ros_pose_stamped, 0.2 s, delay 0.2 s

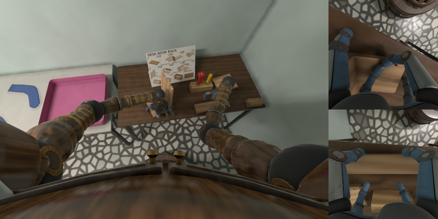R 640 -400 64, 0 0 -100, 53 85 0, 144, tips 0 -82 179, 82 0 179, 0 82 179, -82 0 179. L 568 46 17, 0 0 -100, -99 17 0, 2, tips 0 10 161, 116 0 177, -1 -11 161, -115 0 177. Base. Camera 99 1 1078, 42 1 -91, 2 -100 0
right_pose: {position: {x: 0.6402, y: -0.3998, z: 0.0644}, orientation: {x: 0.275, y: 0.961, z: 0.000, w: 0.000}}
right_gripper: {position: 0.1437}
right_thumb: {thumb_x: 0.0000, thumb_y: -0.0817, thumb_z: 0.1787}
right_index: {index_x: 0.0816, index_y: -0.0003, index_z: 0.1789}
right_middle: {middle_x: -0.0002, middle_y: 0.0816, middle_z: 0.1791}
right_ring: {ring_x: -0.0816, ring_y: -0.0001, ring_z: 0.1789}
left_pose: {position: {x: 0.5677, y: 0.0457, z: 0.0170}, orientation: {x: -0.646, y: 0.763, z: -0.001, w: 0.000}}
left_gripper: {position: 0.0016}
left_thumb: {thumb_x: 0.0000, thumb_y: 0.0099, thumb_z: 0.1608}
left_index: {index_x: 0.1156, index_y: 0.0001, index_z: 0.1773}
left_middle: {middle_x: -0.0008, middle_y: -0.0113, middle_z: 0.1613}
left_ring: {ring_x: -0.1152, ring_y: 0.0003, ring_z: 0.1773}
base: {forward: 0.0000, left: 0.0000, turn_left: 0.000}

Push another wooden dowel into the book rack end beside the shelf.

right_pose: {position: {x: 0.6396, y: -0.3998, z: 0.0649}, orientation: {x: 0.275, y: 0.961, z: 0.000, w: 0.000}}
right_gripper: {position: 0.1441}
right_thumb: {thumb_x: 0.0000, thumb_y: -0.0814, thumb_z: 0.1786}
right_index: {index_x: 0.0818, index_y: -0.0003, index_z: 0.1788}
right_middle: {middle_x: -0.0002, middle_y: 0.0819, middle_z: 0.1791}
right_ring: {ring_x: -0.0818, ring_y: -0.0001, ring_z: 0.1789}
left_pose: {position: {x: 0.5669, y: 0.0453, z: 0.0187}, orientation: {x: -0.646, y: 0.763, z: 0.000, w: 0.000}}
left_gripper: {position: 0.0049}
left_thumb: {thumb_x: 0.0000, thumb_y: 0.0123, thumb_z: 0.1600}
left_index: {index_x: 0.1155, index_y: 0.0001, index_z: 0.1774}
left_middle: {middle_x: -0.0008, middle_y: -0.0120, middle_z: 0.1606}
base: {forward: -0.0002, left: 0.0001, turn_left: 0.001}
